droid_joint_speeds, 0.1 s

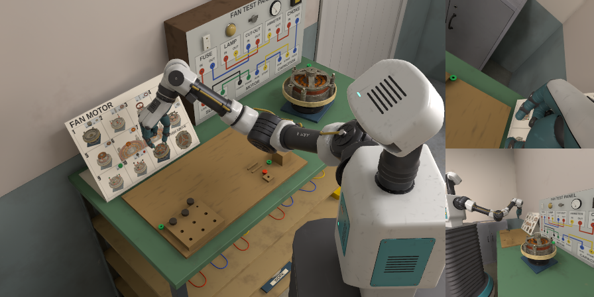R joints 47 44 78 66 -98 -38, 545 -452 203, 0 1 -100, 77 64 1, 15, tips 15 25 124, 15 68 125, 6 43 74, -10 40 66, -22 39 60. Torso joints 344. Base. Camera 280 575 1098, 5 -74 -67, -100 -3 -4

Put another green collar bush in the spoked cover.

[0.01, -0.01, -0.02, -0.01, 0.00, -0.01, 0.84, 0.000, 0.000, 0.000, 0.000, 0.000, 0.000, 0.000, 0.000, 0.000, 0.000, 0.000, 0.000, 0.000, 0.000, 0.000, 0.000, 0.043, 0.151, 0.33]
